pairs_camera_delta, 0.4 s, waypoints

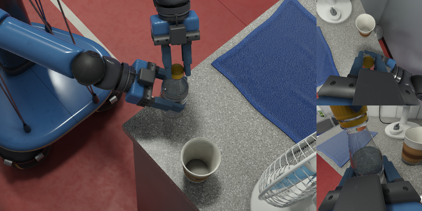R 49 -28 1252, 93 25 28, -12 91 -41, 63. L 42 -76 1132, 8 86 50, -99 14 -8, 30. Camera 1232, 2 -40 -92

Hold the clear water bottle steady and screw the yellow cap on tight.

R: position x=+0 y=+0 z=+0 rotation rx=+0.5 ry=-0.1 rz=+0.1 grip=-4 | L: position x=-2 y=+0 z=+2 rotation rx=-0.2 ry=+10.9 rz=+25.1 grip=-30
